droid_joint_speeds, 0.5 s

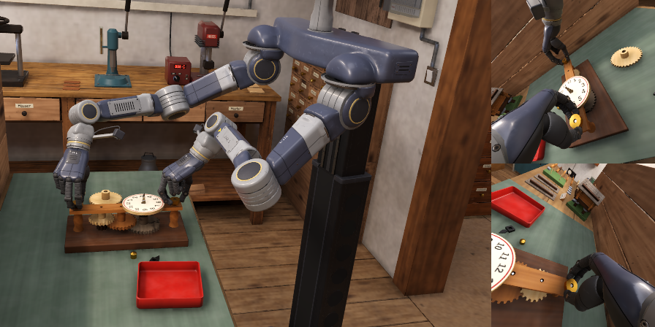R joints 19 65 -59 42 78 -65 -51, 655 -107 119, 0 -1 -100, 48 88 -1, 19, tips 16 30 124, 24 62 125, 6 65 126, -10 42 56, -22 42 51. L joints 8 58 -93 103 21 -94 90, 403 -53 119, 0 -1 -100, -100 4 0, 20, tips 15 -29 124, 24 -65 125, 6 -64 125, -10 -42 57, -22 -42 51. Torso joints 693. Base. Camera 870 1187 777, -44 -81 -38, -89 45 9

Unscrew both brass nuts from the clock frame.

[-0.13, 0.09, 0.09, -0.30, 0.14, -0.18, -0.45, 0.76, 0.001, -0.043, 0.013, 0.003, 0.024, 0.006, 0.000, 0.025, 0.008, 0.000, 0.000, 0.000, 0.000, 0.000, 0.000, -0.13, -0.04, 0.10, -0.08, -0.02, -0.21, 0.23, 0.75, -0.004, 0.039, 0.011, 0.003, -0.023, 0.005, 0.001, -0.022, 0.008, 0.000, 0.000, 0.000, 0.000, 0.000, 0.000, -0.002, 0.000, 0.000, 0.000]
